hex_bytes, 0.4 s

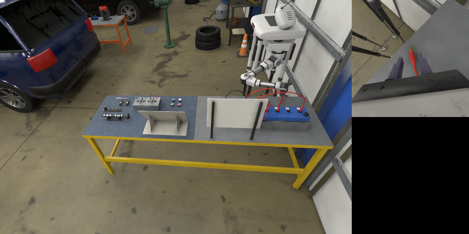R 962 1283 1533, 37 82 44, 75 1 -66, 38. Base. Camera 1356, -7 69 72, 100 10 0

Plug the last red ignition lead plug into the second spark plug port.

7B680A8AA800800800A6C800800800
